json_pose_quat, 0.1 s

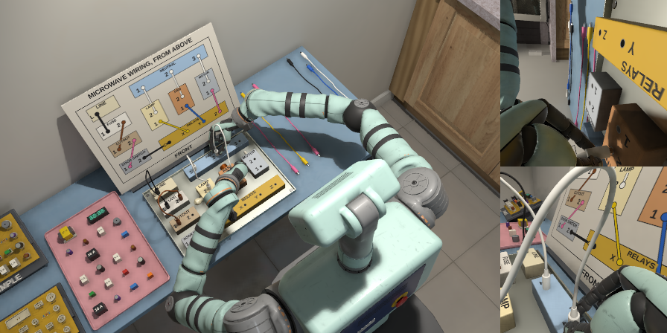R 588 12 58, -35 52 -78, 82 57 2, 0, tips 14 31 104, 15 50 105, 6 38 53. L 504 16 61, 67 -1 -74, -10 99 -10, 1, tips 13 -30 104, 14 -48 105, 6 -38 53. Base. Camera -102 289 1289, 42 -23 -88, -58 -81 -6
{"right": {"position": [0.588, 0.012, 0.058], "rotation": [0.291, -0.435, -0.837, -0.160], "gripper": 0.000, "thumb": [0.014, 0.031, 0.104], "index": [0.015, 0.050, 0.105], "middle": [0.006, 0.038, 0.053]}, "left": {"position": [0.504, 0.016, 0.061], "rotation": [0.358, -0.064, 0.931, -0.027], "gripper": 0.001, "thumb": [0.013, -0.030, 0.104], "index": [0.014, -0.048, 0.105], "middle": [0.006, -0.038, 0.053]}, "base": [0.000, 0.000, 0.000]}

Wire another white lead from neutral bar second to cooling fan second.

{"right": {"position": [0.588, 0.011, 0.051], "rotation": [0.292, -0.435, -0.837, -0.158], "thumb": [0.015, 0.050, 0.096], "index": [0.017, 0.030, 0.096]}, "left": {"position": [0.506, 0.018, 0.054], "rotation": [0.357, -0.064, 0.932, -0.026], "gripper": 0.000, "thumb": [0.018, -0.050, 0.096], "index": [0.018, -0.027, 0.096]}}
